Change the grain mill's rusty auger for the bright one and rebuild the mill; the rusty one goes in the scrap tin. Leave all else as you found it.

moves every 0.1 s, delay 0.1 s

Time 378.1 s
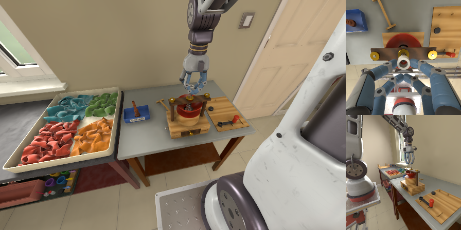C547 R521574358500600500598500521022t519482646i518520646m482506645r482495645e538468276

R500512500
R500509499
R500506500
R500503500
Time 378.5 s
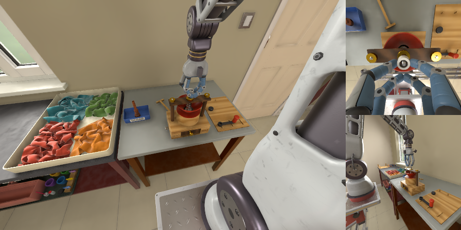C547 R521578358500600500598500521022t519482646i518520646m482506645r482495645e537468278

hold
hold
hold
R500502500
R500505500
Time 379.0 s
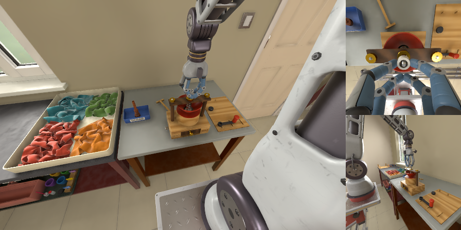C547 R521579358500600500598500521022t519482646i518520646m482506645r482495645e537468279

R500508500
R500509500
R500510500
R500510500
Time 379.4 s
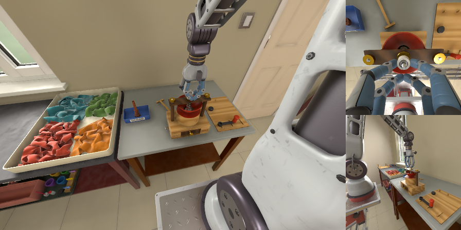C547 R521583358500600500598500521022t519482646i518520646m482506645r482495645e537469281

R500508500
R500505499
R500503500
hold
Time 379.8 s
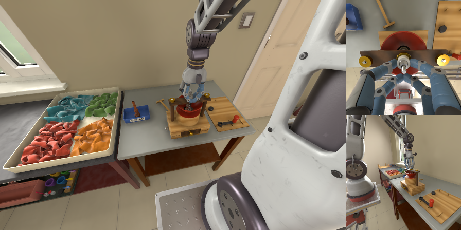C547 R521585358500600500598500521022t519482646i518520646m482506645r482495645e537469282

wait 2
Rt500506498i500492498m500493497r500507497
R500501500t500501500i500499500m500499500r500501500
Rt500499500i500501500m500501500r500499500
hold
Rt500499500i500501500m500501500r500499500
Rt500499500
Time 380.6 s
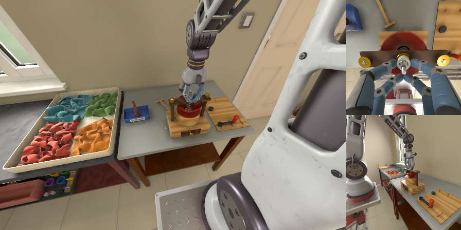C547 R521585358500600500598500521026t519480646i518522647m482507646r482493646e537469282

Rt500495500i500505500m500505500r500495500
R500499500t500492500i500507500m500512500r500488500
R500495500t500494500i500506500m500515500r500485500
R500491500t500498500i500502500m500512501r500488501
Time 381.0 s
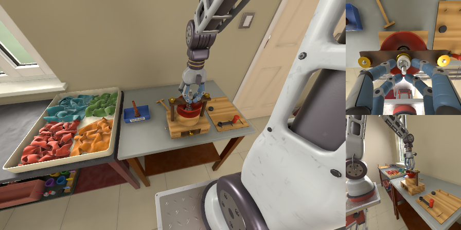C547 R521585358500600500598500521037t519474646i518527647m482514646r482486646e537469282

R500484500t500501500i500499500m500507501r500492501
R500479500t500502500i500498500
R500480500t500502500i500497500m500502500
R500485500i500497500
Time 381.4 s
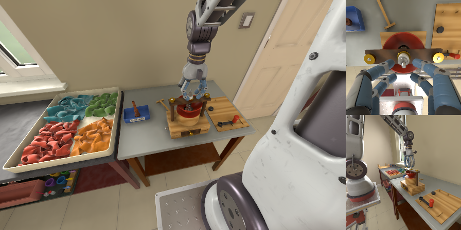C547 R521579358500600500598500521037t519474646i518527647m482523647r482476647e537468279

R500491500
R500496500
hold
hold
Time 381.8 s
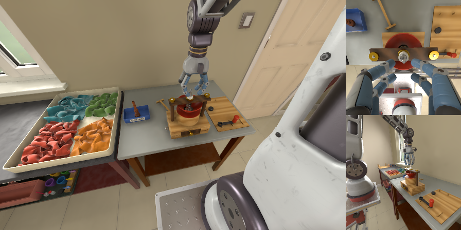C547 R521575358500600500598500521033t519475646i518525647m482525647r482476647e538468276

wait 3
R500497500500499500500t500496500i500504500m500504500r500496500
R501493501500496500500
R504489501500492500500
R509487501500487500500
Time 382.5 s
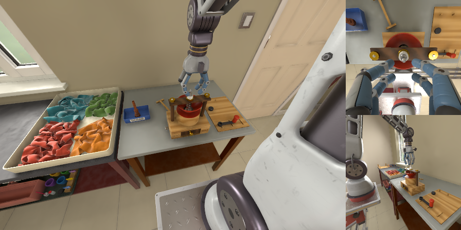C547 R521573358500600500597500525040t519472646i518528647m482528647r482473647e538468275

R517490501500481500500
R525498503500476500500
R533509503500473500500
R539517503500472500500
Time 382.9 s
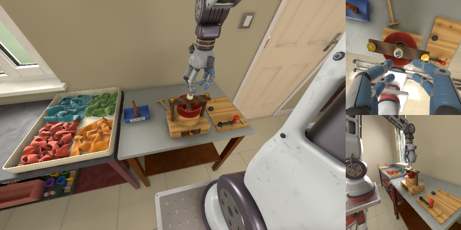C547 R528570358500600500588500547041t519471646i518528647m482528647r482472647e539467274

R542524503500472500500
R542528504500473500500
R541532504500475499500
R541534504500476499500
